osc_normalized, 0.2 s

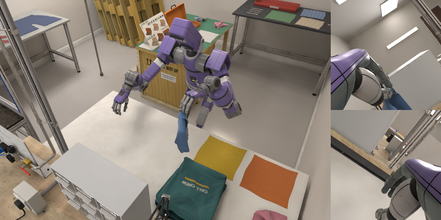R 641 -161 1043, 21 0 -98, 98 1 21, 32, tips 15 24 124, 21 70 125, 4 70 125, -13 71 122. L 607 248 1232, 70 -12 -71, -70 12 -71, 0, tips 16 -44 122, 21 -57 125, 4 -54 124, -13 -51 122. Base. Camera 1420 714 2067, -61 -43 -67, -56 83 -2

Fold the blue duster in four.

[0.000, 0.000, 0.000, 0.000, 0.000, 0.000, 0.35, 0.000, 0.000, 0.000, 0.000, 0.000, 0.000, 0.000, 0.000, 0.000, 0.000, 0.000, 0.000, 0.000, 0.000, 0.000, 0.000, 0.000, 0.000, 1.00, 0.000, 0.000, 0.000, 0.000, 0.000, 0.000, 0.000, 0.000, 0.000, 0.000, 0.000, 0.000, -0.069, -0.170, 0.000]
